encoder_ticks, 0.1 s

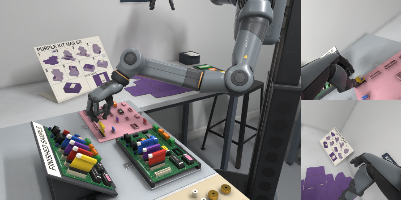R joints 49 74 -17 116 -110 93 -136, 508 -196 1239, 0 0 -100, 100 0 0, 96, tips 17 -13 122, 29 106 123, 6 107 125, -18 107 121. L joints 2 34 4 96 3 -70 50, 543 523 934, 7 5 -100, -69 -72 -8, 16, tips 16 -31 123, 25 -64 124, 6 -63 124, -13 -40 67. Torso joints 755. Base. Camera 159 1225 1342, 26 -88 -41, -96 -28 0
2609,2890,1849,3371,801,3107,498,96,17,-13,122,29,106,123,6,107,125,-18,107,121,2067,2431,2093,3143,2088,1254,2622,16,16,-31,123,25,-64,124,6,-63,124,-13,-40,67,755,0,0,2048

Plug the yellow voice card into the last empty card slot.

2609,2890,1849,3371,801,3107,497,96,17,-13,122,29,106,124,6,107,125,-18,107,121,2063,2429,2090,3140,2082,1264,2623,16,16,-31,123,25,-64,124,6,-64,124,-13,-40,67,755,0,0,2048
